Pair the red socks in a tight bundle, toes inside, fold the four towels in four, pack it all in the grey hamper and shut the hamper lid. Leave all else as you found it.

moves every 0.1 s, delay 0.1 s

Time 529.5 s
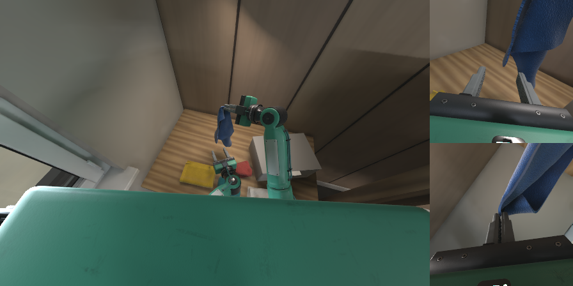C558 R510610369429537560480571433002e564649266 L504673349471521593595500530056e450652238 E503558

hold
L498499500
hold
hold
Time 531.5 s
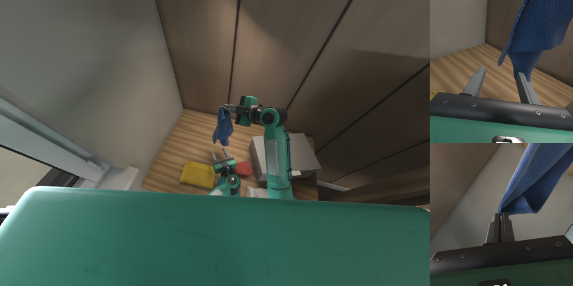C558 R510610369429537560480571433002e564649265 L504673349471521593595500530056e449652238 E503558

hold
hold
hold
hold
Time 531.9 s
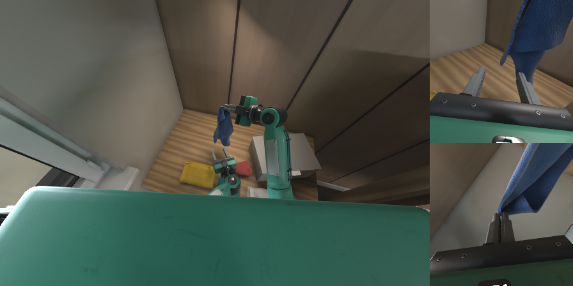C558 R510610369429537560480571433002e564649265 L504673349471521593595500530056e449652238 E503558

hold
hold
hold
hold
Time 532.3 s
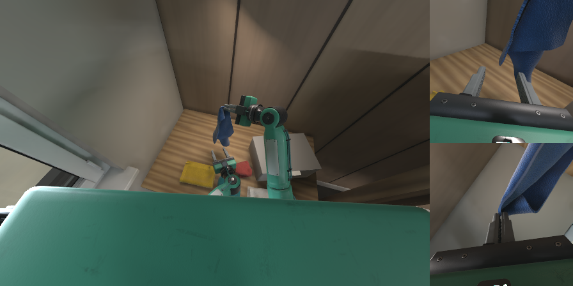C558 R510610369429537560480571433002e564649265 L504673349471521593595500530056e449652238 E503558

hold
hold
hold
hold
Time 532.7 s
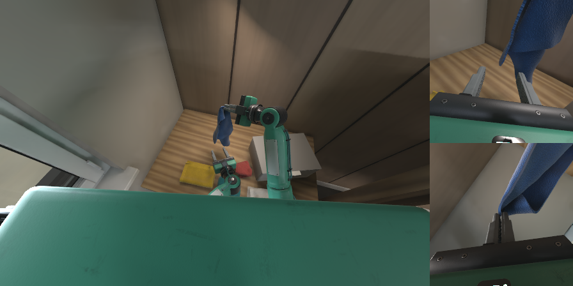C558 R510610369429537560480571433002e564649265 L504673349471521593595500530056e449652238 E503558

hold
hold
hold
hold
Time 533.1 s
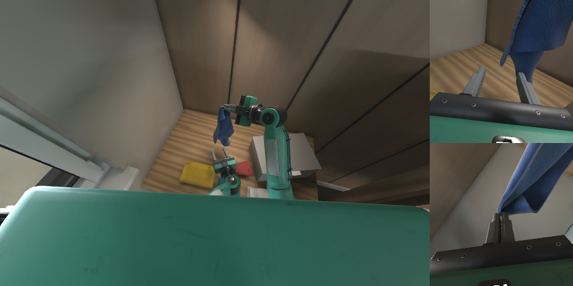C558 R510610369429537560480571433002e564649265 L504673349471521593595500530056e449652238 E503558

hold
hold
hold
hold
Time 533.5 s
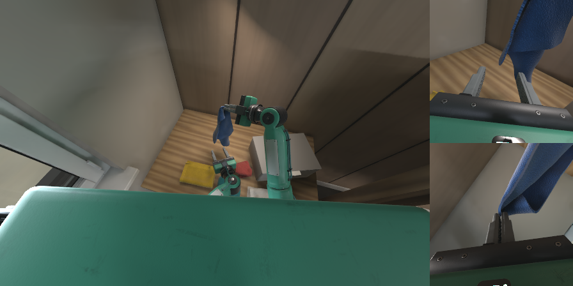C558 R510610369429537560480571433002e564649265 L504673349471521593595500530056e449652238 E503558

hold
L495501507500500500492
L491502515500500500484
L488502519
L489502517500500500496
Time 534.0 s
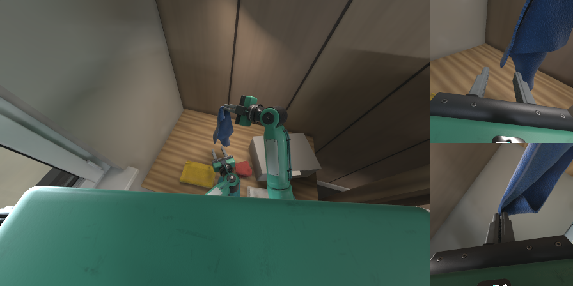C558 R510610370429537560480571433002e564649266 L502674352471521593595500530040e449652240 E503558

L491502515
L493502514
L494502513
L495502513
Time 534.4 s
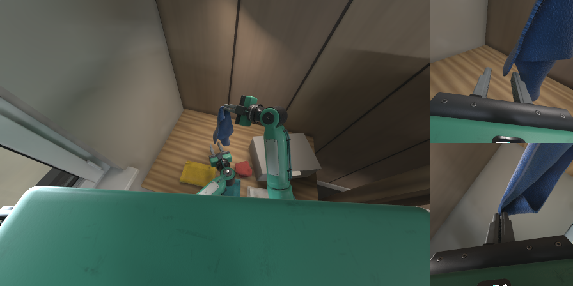C558 R510610369429537560480571433002e564649265 L498675359470521593595500530036e448652244 E503558

L495502513
L495502512
L496502510
L498501509
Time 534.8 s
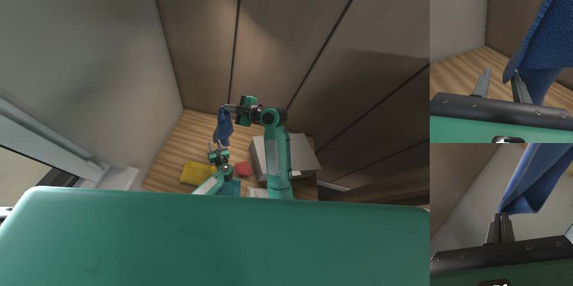C558 R510610369429537560480571433002e564649265 L496676365470521593595500530036e448652248 E503558

L499500505
hold
hold
hold
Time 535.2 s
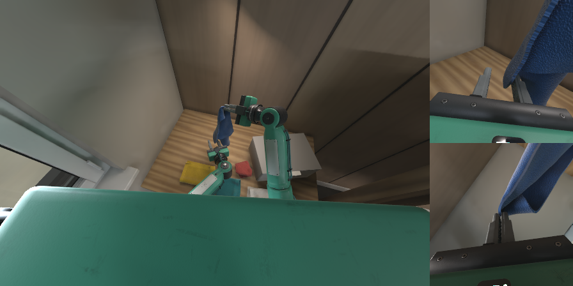C558 R510610369429537560480571433002e564649265 L496677367471521593595500530036e448652250 E503558

hold
L500500501500500500494
L501500502500500500484
L502500503
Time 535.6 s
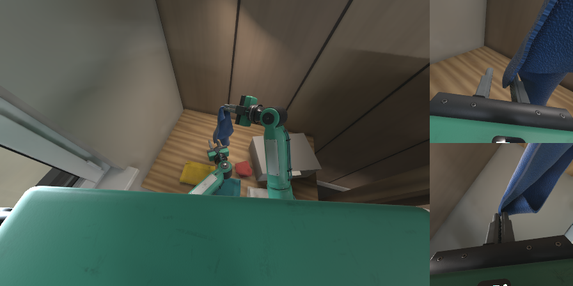C558 R510610369429537560480571433002e564649265 L496677368471521593595500530021e448652250 E503558

L502499503501500500490
L502499502
L502499500
hold
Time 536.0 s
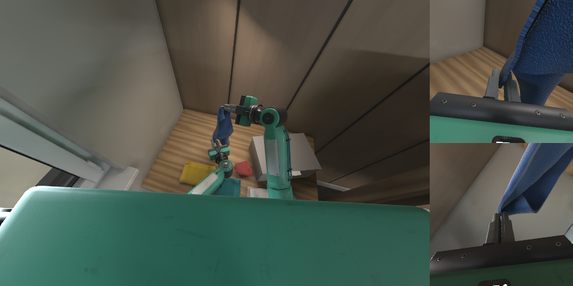C558 R510610369429537560480571433002e564649265 L497677369471520593595500530010e449652252 E503558

L501499499
L500499499500500499495
L500499499500500499495
L500500499
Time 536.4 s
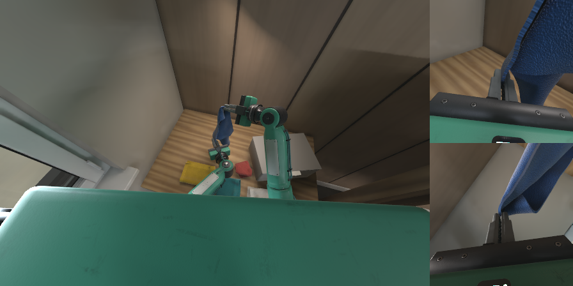C558 R510610369429537560480571433002e564649265 L497677369471521593595499530003e449652252 E503558

hold
hold
hold
hold
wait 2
